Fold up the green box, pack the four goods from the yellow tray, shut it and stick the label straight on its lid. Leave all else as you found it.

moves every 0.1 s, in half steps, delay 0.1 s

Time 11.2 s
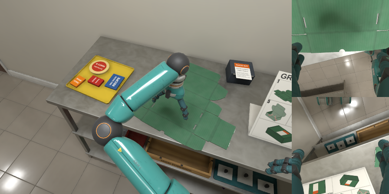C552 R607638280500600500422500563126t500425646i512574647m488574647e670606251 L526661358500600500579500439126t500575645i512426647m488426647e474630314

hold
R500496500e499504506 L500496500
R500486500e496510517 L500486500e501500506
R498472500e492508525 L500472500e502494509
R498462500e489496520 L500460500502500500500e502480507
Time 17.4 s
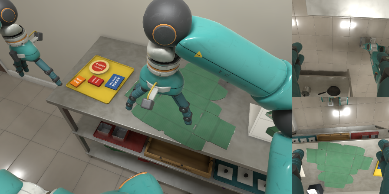C552 R510598312500600500406500535126t500425646i512574647m488574647e574573293 L409621361500600500594500467126t500575645i512426647m488426647e377579296

hold
hold
hold
hold
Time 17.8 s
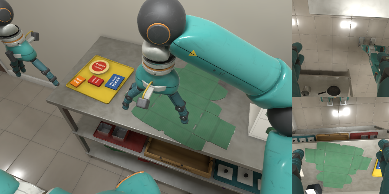C552 R509598312500600500406500534126t500425646i512574647m488574647e572573294 L407621361500600500594500467126t500575645i512426647m488426647e375579296

hold
hold
hold
hold
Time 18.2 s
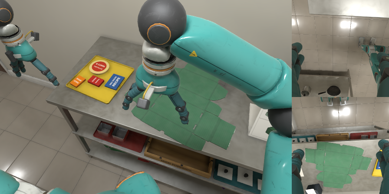C552 R509597312500600500406500534126t500425646i512574647m488574647e572573294 L407620361500600500594500467126t500575645i512426647m488426647e375579296

hold
R500506500t500505500i500495500m500495500 L500506500t500495500i500505500m500505500
R500510500t500512500i500488500m500488500e507496496 L500510500
R500508500t500511500i500489500m500489500e507494496 L500508500t500495500i500505500m500505500
R500502500t500510499i500490499m500490499e503494497 Lt500496500i500504500m500504500
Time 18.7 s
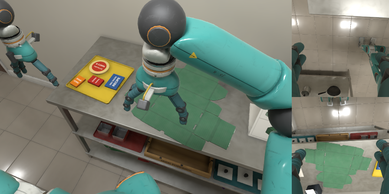C552 R509599312500600500406500534120t500431646i512568647m488568647e573573294 L407622361500600500594500467124t500571646i512430647m488430647e375579296

Rt500507499i500490499m500490499 Lt500496500i500505500m500505500
Rt500506500i500496500m500496500 L500500500i500504500m500504500
Rt500506500i500496500m500496500 Lt500497500i500504500m500504500
Rt500502502i500493501m500493501 Li500504500m500504500
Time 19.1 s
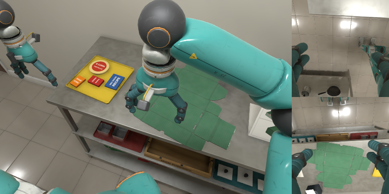C552 R509599312500600500406500534096t500442645i512555646m488555646e573573293 L407622361500600500594500467113t500566646i512436647m488436647e375579296

R499502498498502501500t500498500i500498500m500498500 Lt500497500i500504500m500504500
R493504494494504507500t500501500i500498500m500498500 Lt500497500i500504500m500504500
R488506489491508510500t500515500i500489500m500489500 Lt500497500i500504500m500504500
R483506484488512516500t500502500i500501500m500501500e513508499 Lt500497500i500504500m500504500
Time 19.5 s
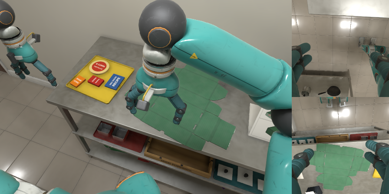C552 R508599311498600498407499536092t500443646i512552647m488552647e574573293 L407622361500600500594500467105t500563646i512441647m488441647e375579296

R479506478485516521500t500498499e519510498 Lt500497500i500504500m500504500
R476506473478520523500e523514499 Lt500497500i500504500m500504500
R472504471471526526500e524520502 Lt500497500i500504500m500504500
R467496465466530529500e527522498 Lt500496500i500504500m500504500
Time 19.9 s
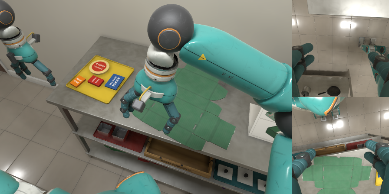C552 R503601307483598487412491547088t500446646i512552647m488552647e577576293 L407622361500600500594500467096t500559646i512445647m488445647e375579296

R464488460459534531500e532526497 Li500504500m500504500
R465480458451538533500e536530496 Lt500496500i500504500m500504500
R465470458441542533500e538536497 Lt500496500i500505500m500505500
R466454463433544531500e538536495 Lt500496500i500505500m500505500
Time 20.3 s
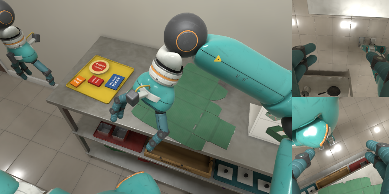C552 R495598298456584468430490570090t500446645i512553647m488553647e583581293 L407622361500600500594500467088t500555646i512450647m488450647e375579296

R468442470423546529500e539538493 Lt500496500i500505500m500505500
R476432482413548526500e544542490 Lt500496500i500505500m500505500
R484420496406548524500e545542486 Lt500496500i500505500m500505500
R494414515396546522500e546544482 Lt500496500i500505500m500505500
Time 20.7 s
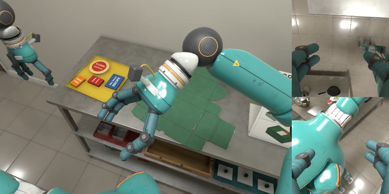C552 R487585292427548452457523588090t500446645i512553647m488553647e592589291 L407622361500600500594500467077t500550646i512456647m488456647e375579296

R504414534386544519500e544546480 Lt500496500i500505500m500505500
R515416557376540519500e545548478 Lt500496500i500505500m500505500
R527428577373534521500e543546476 Lt500496500i500505500m500505500
R537442593372530520500e542542473 Lt500496500i500505500m500505500
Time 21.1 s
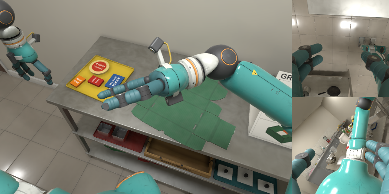C552 R487566299407496462474580554090t500446645i512553647m488553647e601598287 L407622361500600500594500467067t500545646i512461647m488461647e375579296

R544460606371526522500e538538472 Lt500496500i500505500m500505500
R549482613375522523500e533532473 Lt500496500i500505500m500505500
R549504613379522522500e529526474 Lt500495500i500505500m500505500
R548528608384522521500e525520475 Lt500495500i500505500m500505500
